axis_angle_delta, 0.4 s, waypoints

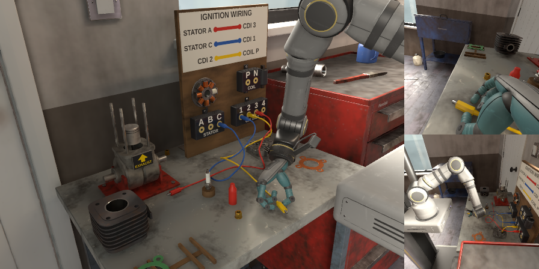R 315 155 -1, -58 17 -80, 28 96 0, 10, tips 15 23 90, 15 55 91, 5 36 62. Base. Camera -74 629 440, 75 -53 -39, -59 -81 -5

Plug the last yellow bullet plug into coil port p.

position: 0.0 0.0 0.0; rotation: -0.74 0.63 -0.23 0.1; gripper: 0.4; thumb: 0.0 0.5 0.0; index: 0.0 -0.5 0.0; middle: -0.1 0.1 0.0
base: 0.0 0.0 0.0
